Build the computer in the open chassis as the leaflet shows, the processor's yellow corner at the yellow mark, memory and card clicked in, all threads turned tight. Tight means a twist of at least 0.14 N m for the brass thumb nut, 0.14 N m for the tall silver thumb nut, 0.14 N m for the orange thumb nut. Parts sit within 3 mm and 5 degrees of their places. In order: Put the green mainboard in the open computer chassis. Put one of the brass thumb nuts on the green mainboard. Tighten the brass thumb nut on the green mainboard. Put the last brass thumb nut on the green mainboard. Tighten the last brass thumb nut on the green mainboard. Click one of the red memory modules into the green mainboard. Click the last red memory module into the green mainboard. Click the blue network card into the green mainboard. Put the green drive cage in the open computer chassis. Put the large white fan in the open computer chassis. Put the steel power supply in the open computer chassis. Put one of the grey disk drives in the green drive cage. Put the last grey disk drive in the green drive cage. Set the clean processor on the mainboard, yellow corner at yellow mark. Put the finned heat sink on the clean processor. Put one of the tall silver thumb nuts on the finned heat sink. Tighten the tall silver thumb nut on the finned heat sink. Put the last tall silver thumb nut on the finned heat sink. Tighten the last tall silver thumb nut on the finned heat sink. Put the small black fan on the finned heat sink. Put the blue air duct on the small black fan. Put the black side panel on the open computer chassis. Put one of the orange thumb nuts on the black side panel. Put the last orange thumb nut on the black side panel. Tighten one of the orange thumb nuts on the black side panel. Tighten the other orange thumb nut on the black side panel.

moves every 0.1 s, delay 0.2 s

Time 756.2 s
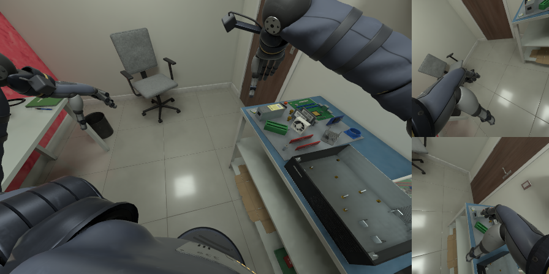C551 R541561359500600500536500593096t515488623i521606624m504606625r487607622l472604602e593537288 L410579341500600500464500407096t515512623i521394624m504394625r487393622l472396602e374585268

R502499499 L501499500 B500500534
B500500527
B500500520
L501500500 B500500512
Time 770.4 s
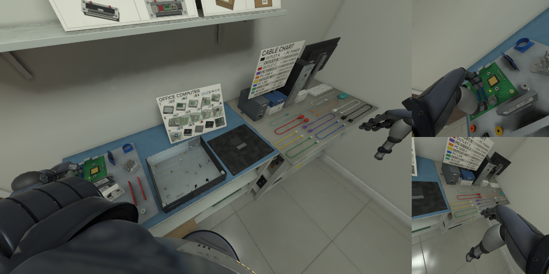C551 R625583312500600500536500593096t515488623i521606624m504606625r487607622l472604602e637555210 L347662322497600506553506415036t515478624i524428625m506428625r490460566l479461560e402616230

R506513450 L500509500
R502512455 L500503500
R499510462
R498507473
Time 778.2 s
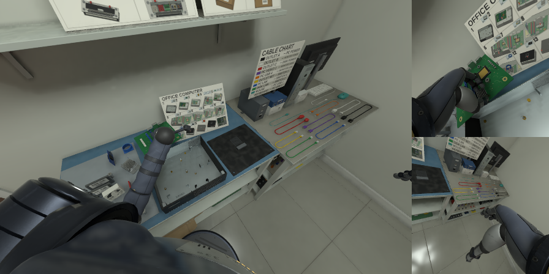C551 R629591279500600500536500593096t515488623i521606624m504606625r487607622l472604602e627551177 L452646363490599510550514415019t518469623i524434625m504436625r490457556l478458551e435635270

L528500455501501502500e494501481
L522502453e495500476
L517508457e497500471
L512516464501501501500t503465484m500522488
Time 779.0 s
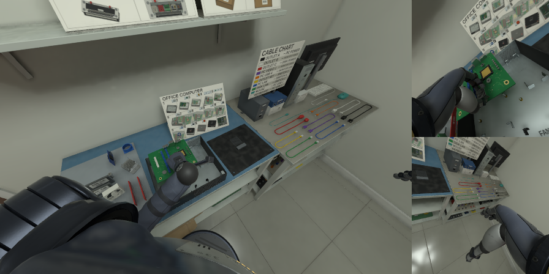C551 R629591279500600500536500593096t515488623i521606624m504606625r487607622l472604602e627551177 L471656331488598513548517414020t515469623i524434625m505434626r490457556l478458551e432635249

L500522500
L500512500
L500504499
hold
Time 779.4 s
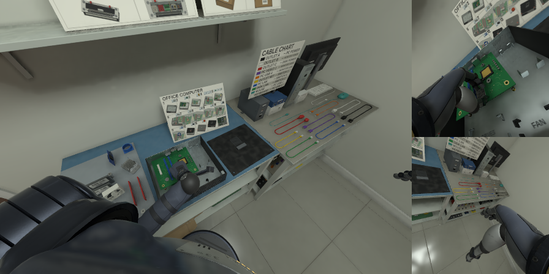C551 R629591279500600500536500593096t515488623i521606624m504606625r487607622l472604602e627551176 L471668330488599512548516414020t514469623i524435625m505434626r490457556l478458551e430634247

hold
hold
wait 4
L500500501501500502500e498500505
L500502501501499502500e496500508
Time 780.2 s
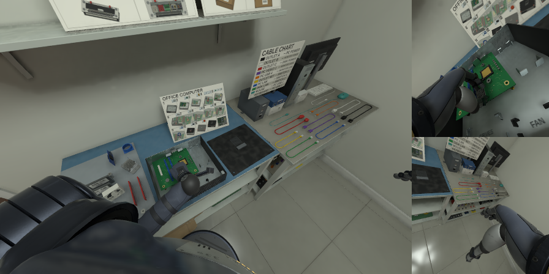C551 R629591279500600500536500593096t515488623i521606624m504606625r487607622l472604602e627551176 L471669330488599512548516414020t514469623i524435625m505434626r490457556l478458551e430634247

L500504501501499502500
L500505501
L500505501
L500504500
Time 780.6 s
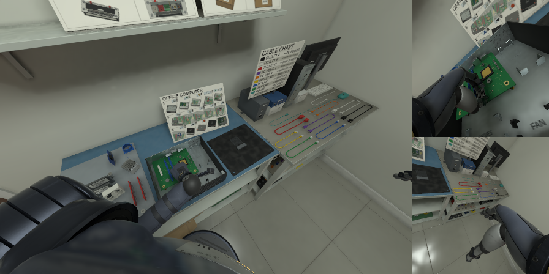C551 R629591279500600500536500593096t515488623i521606624m504606625r487607622l472604602e627551176 L471671330486598512549517414020t514469623i524435625m505434626r490457556l478458551e430634249

L500503499
L500502499
hold
L500499500
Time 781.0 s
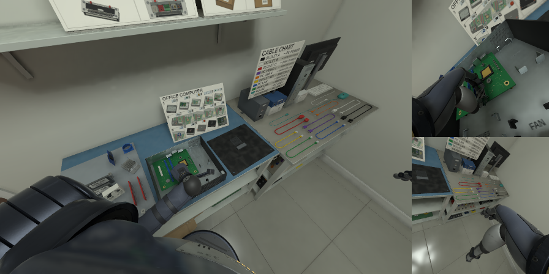C551 R629591279500600500536500593096t515488623i521606624m504606625r487607622l472604602e627551176 L471673330486598512549517414020t514469623i524435625m505434626r490457556l478458551e429634249

hold
hold
Lt505465484m500522487
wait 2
L500501500
L500504500
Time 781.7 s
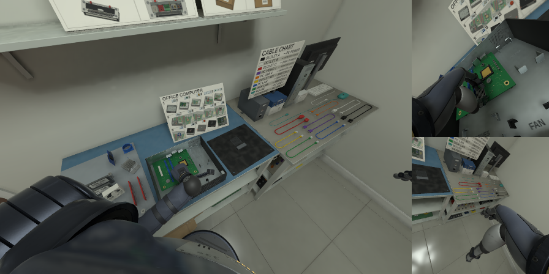C551 R629591279500600500536500593096t515488623i521606624m504606625r487607622l472604602e627551176 L471673330486598512549517414020t515469623i524435625m505435625r490457556l478458551e429634249

L500507500501499501500
L500508500
L500507500
L500504500
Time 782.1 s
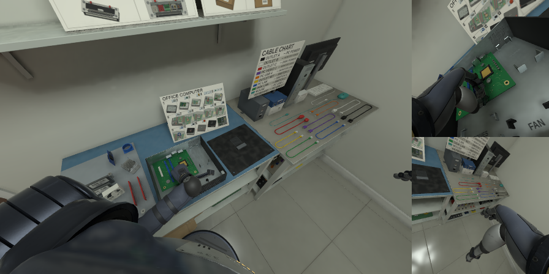C551 R629591279500600500536500593096t515488623i521606624m504606625r487607622l472604602e627551176 L471675331485598512549518415020t515469623i524435625m505435625r490457556l478458551e430634248

L500502499
hold
hold
hold
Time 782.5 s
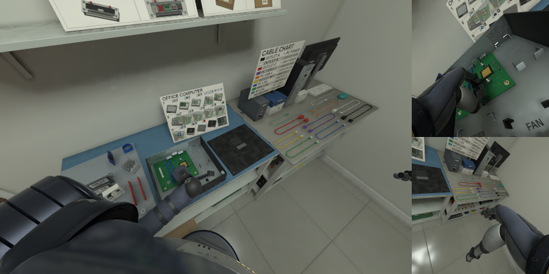C551 R629591279500600500536500593096t515488623i521606624m504606625r487607622l472604602e627551177 L471677331485598512549518415020t515469623i524435625m505434625r490457556l478458551e430634248

hold
L500501500500500500500t502482494i498512496m500512494
Lt500501500i500501500m500501500
Lt500502500i500499500m500499500
Lt500503500i500498500m500498500
Lt500503500i500497500m500497500
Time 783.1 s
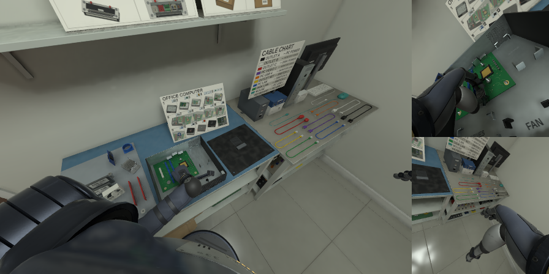C551 R629591279500600500536500593096t515488623i521606624m504606625r487607622l472604602e627551177 L471677331486598512549517415022t515470623i524433626m505433626r490457556l478458551e430634249

Lt500507500i500494499m500494499r500501502l500501501
Li500495500r501503503l501502505
L500499500t500505501i500498500m501498500r500502506l500501503
L500498500r500501504l501502505
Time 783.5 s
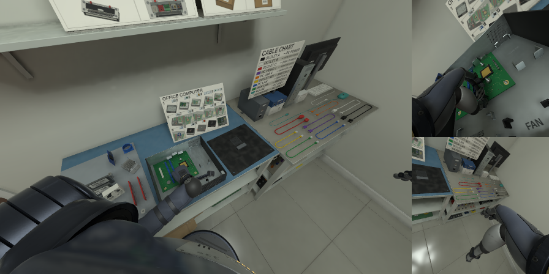C551 R629591279500600500536500593096t515488623i521606624m504606625r487607622l472604602e627551177 L471677331485598512549518415033t514476623i524429625m505428625r490458557l478458551e430634248

L500496500m501501500l500500503
L499492500t501500500r500500502
L499490500r500500502l500500502
L500491500r500500502
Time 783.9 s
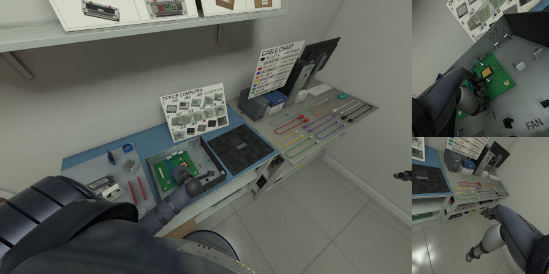C551 R629591279500600500536500593096t515488623i521606624m504606625r487607622l472604602e627551177 L471676331485598512549518415037t514479624i524428625m506428625r490460562l478460557e430634248

L500493500r500500502
L500495500r500500502l501500501
Lr500500502
hold
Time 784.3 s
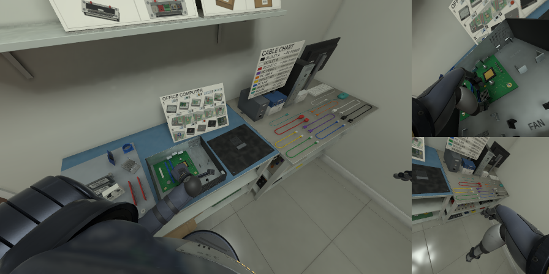C551 R629591279500600500536500593096t515488623i521606624m504606625r487607622l472604602e627551177 L471672331485598512549518415036t515479624i524428625m506428625r490460564l478460558e430634248

Ll500501501
R500499500
R500495500e501498501 L500495500e498495503
R500487501e501490501 L500487500e498486503
R499479501e500481501 L500479501e500480501
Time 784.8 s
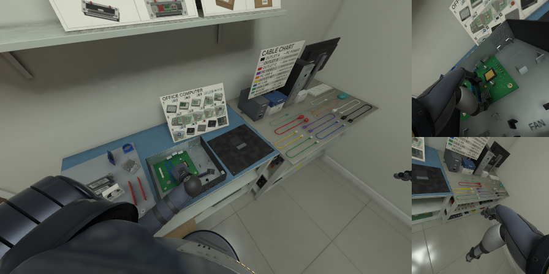C551 R629591279500600500536500593096t515488623i521606624m504606625r487607622l472604602e627551177 L471672330485598512549518415036t515479624i524428625m506428625r490460566l478461560e430634249

R499475500e500478500 L500476500e501479500
R499475499e500479500 L499475500e501480500
R500478499e500481500 L499478500e500480500
R500484500e500480499 L500484500e500480500
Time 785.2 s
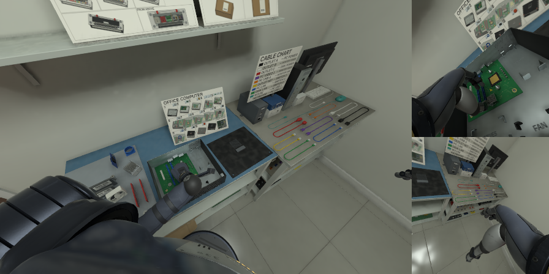C551 R629590279500600500536500593096t515488623i521606624m504606625r487607622l472604602e627552177 L471671331485598512549518415036t515479624i524428625m506428625r490460566l478461560e430634249

R500492501e500485499 Le499485500
L500499500
R500500500
L500499500
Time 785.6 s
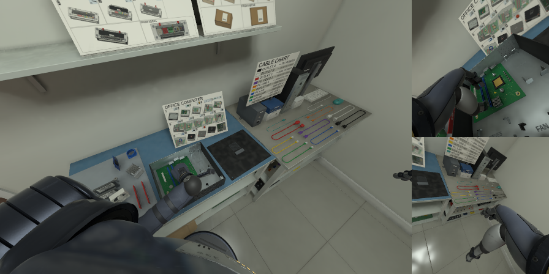C551 R629592280500600500536500593096t515488623i521606624m504606625r487607622l472604602e627552177 L471673331485598512549518415036t515479624i524428625m506428625r490460566l478461560e430634249

hold
Lt500498500i500502500m500502500
L495499499500498500500t500496500i500505500m500505500
L488498497499495499500t500496500
L477496495499491499500t500496500
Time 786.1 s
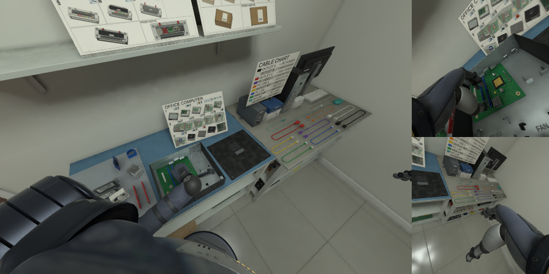C551 R629591279500600500536500593096t515488623i521606624m504606625r487607622l472604602e627552177 L470672331485598512550518415033t515477624i524430625m506430625r490460566l478461560e430634249

L466495492499487499500t500494499i499503499m500503499l501500499
L456494490499484498500t499500500i500501500m500501500l501500500
L449493489499481498500t500494499i499504499m500504499l500500499e486493485
L446493488499479498500t500501501i500499501m500499501l500499500e487492486
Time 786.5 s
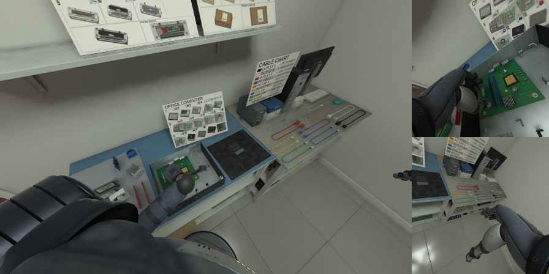C551 R629591279500600500536500593096t515488623i521606624m504606625r487607622l472604602e627552177 L456670327486599508565515426023t515472624i524434625m506434625r490460566l479461559e426632243

L446494488499479498500l500499500e489492486
L446496489499480498500l500500501
L446498489499480498500t500501500
L446500488499479498500
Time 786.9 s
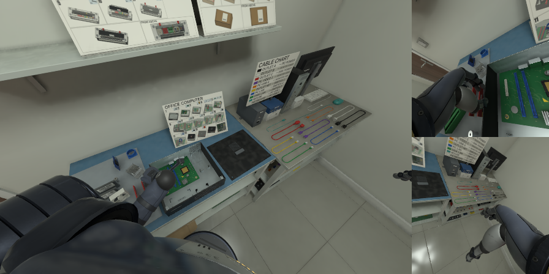C551 R629591279500600500536500593096t515488623i521606624m504606625r487607622l472604602e627552177 L433668322488599502585511449025t515473625i524433626m506433626r490460566l479460560e421629237

L445502487500479499500e495495491
L445503488500479499500e494495494
L445503488500479498500e495497497
L446502488500479498500e497498499
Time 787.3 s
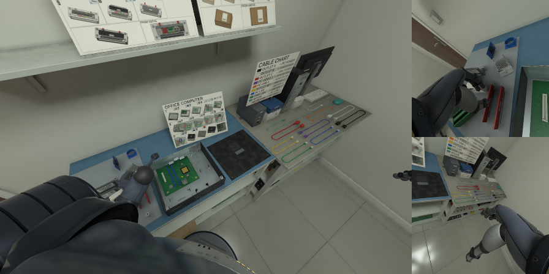C551 R629591279500600500536500593096t515488623i521606624m504606625r487607622l472604602e627552177 L409669316491600499597508478025t515473624i524433626m506433626r490460566l478461560e419627232

L446502488501480498500e496499502
L446502488501480498500e495500505
L446503487501479498500e494501509
L446503488501479499500e493500512
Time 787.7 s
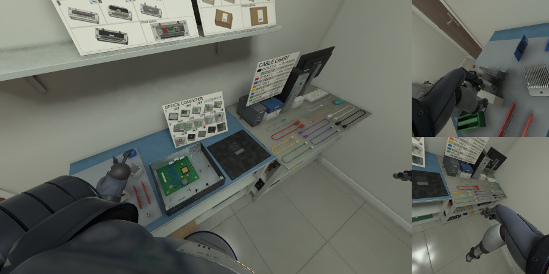C551 R629591279500600500536500593096t515488623i521606624m504606625r487607622l472604602e627552177 L386670311496600498600504509025t515473624i524433626m506433626r490460566l478461560e417626233

L446504488501480499500e491499515
L451506489501482499500e490499515
L458507491501484499500
L470507493501488500500
